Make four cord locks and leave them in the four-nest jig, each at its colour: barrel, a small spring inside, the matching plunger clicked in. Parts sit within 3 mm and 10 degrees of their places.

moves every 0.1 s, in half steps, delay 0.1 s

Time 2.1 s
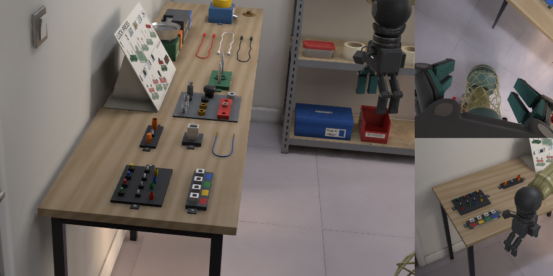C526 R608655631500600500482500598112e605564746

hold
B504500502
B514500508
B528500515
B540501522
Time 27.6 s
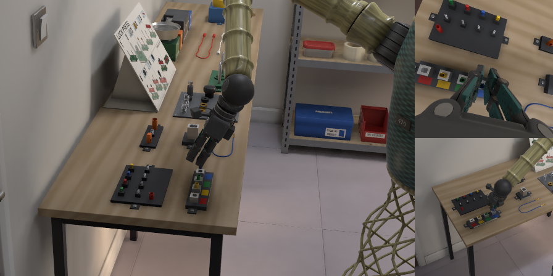C526 R503718674458590505512500599012e537599771

hold
R502502501
hold
hold
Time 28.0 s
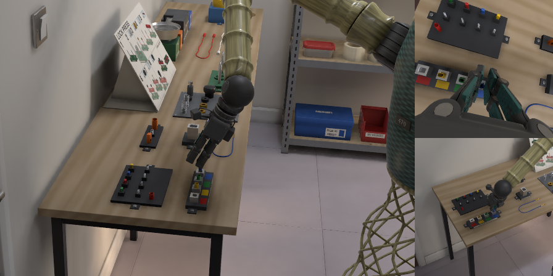C526 R503719674458591505513500599012e536600770

hold
R501500498
R501504498
R500508500
R500510500
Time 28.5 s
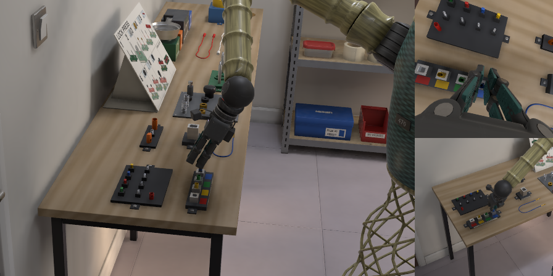C526 R504720674458591505513500599012e536600770

R500508500
R501508498
R501506498500498500510
hold
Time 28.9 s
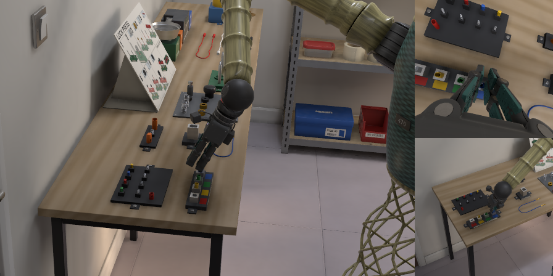C526 R503722674458591505513500599012e535601769

hold
hold
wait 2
R500488500
R500478500500502500500
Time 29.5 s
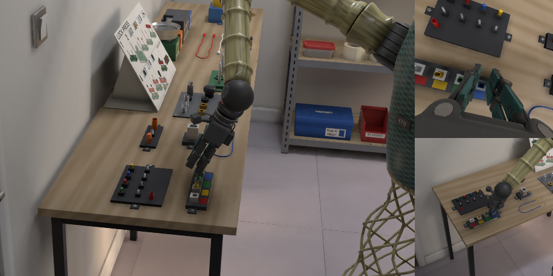C526 R503722674458591505512500599022e535601770

R497470495500512500500
R491470489500524500500
R479482479502532501500
R469494470500536500500
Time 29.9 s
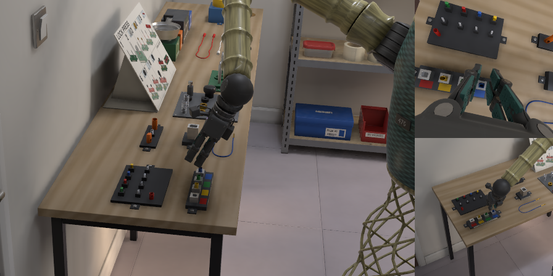C526 R502717673458591509521500598022e536598768

R464498465500538500500
R463500464500536500500e474508432
R462498460500536500500e475510436
R461500462500538500500
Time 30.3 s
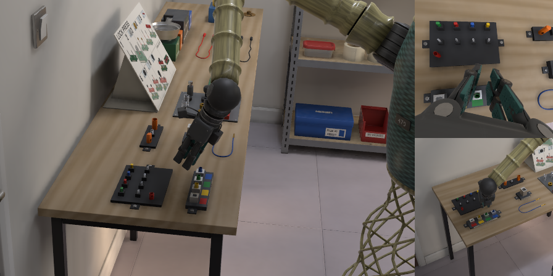C526 R495716666463591520547500588022e531597754

R461500462500536500500
R462500460499536502500
R462498460499536502500
R462498460500536500500
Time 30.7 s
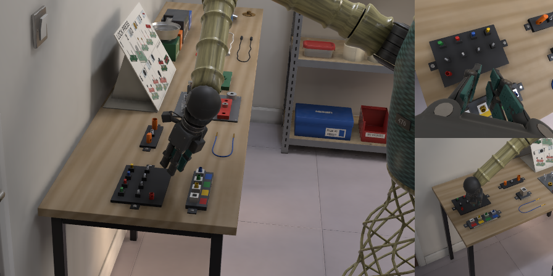C526 R486716657470591530570500571022e526600739

R462500460500536500500
R463500462499536502500
R466506465499536502500
R473512471499536502500
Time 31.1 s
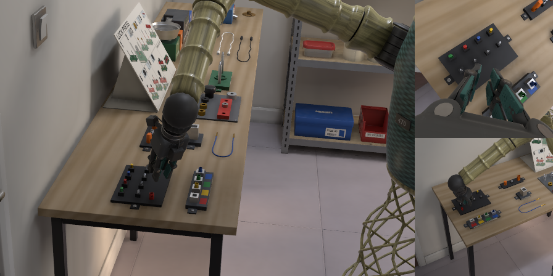C526 R477716648480591537588500548022e523603726

R481518478500530500500
R487522486500522500500
R495518494
R500510500499502502500
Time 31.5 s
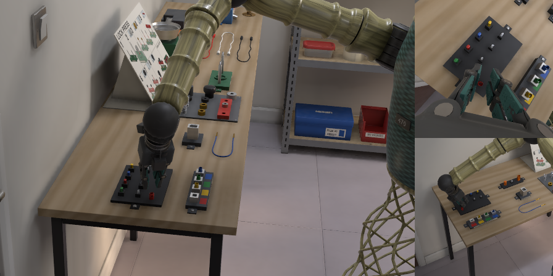C526 R473720643489591541596499527022e521609716

R502504501
R500502500
hold
R500500500
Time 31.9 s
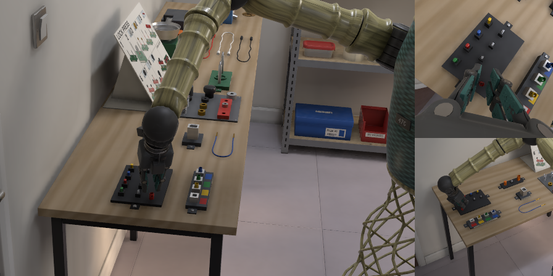C526 R473722643489591541597500526022e520610716

hold
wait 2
R502508501500498500500
R503516503500496500500
R503516503500496500500
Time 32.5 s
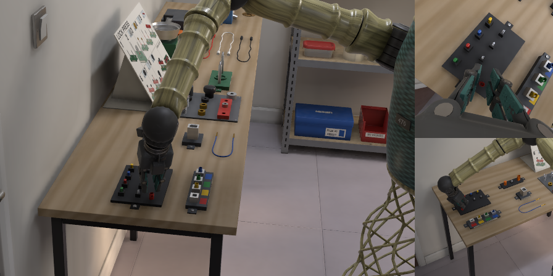C526 R473722643489591541596500527022e520610716

R501512502
R500508500
hold
hold
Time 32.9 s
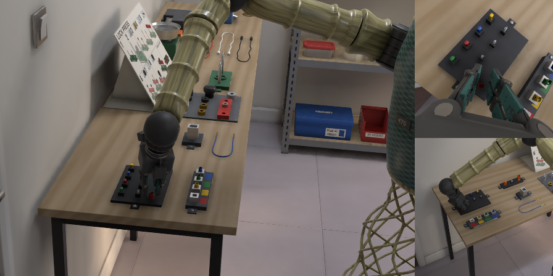C526 R473725644488591541596500528022e520612716

R502498501500500500487
hold
hold
R500500500
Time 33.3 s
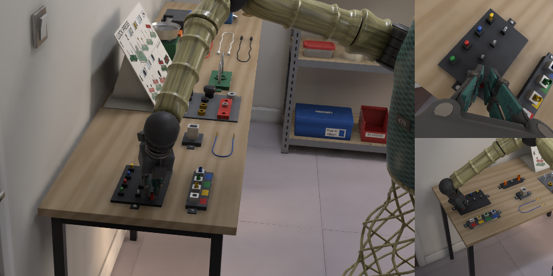C526 R473725644488591540596500528012e520611716

hold
R500500500500500500496
hold
hold
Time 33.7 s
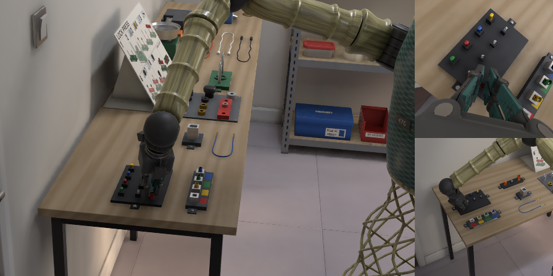C526 R473725644488591540596500528012e520612716

R500490500
R502478499500498500500
R504466499500488500500
R509462498500478500500
R518466497500470500500
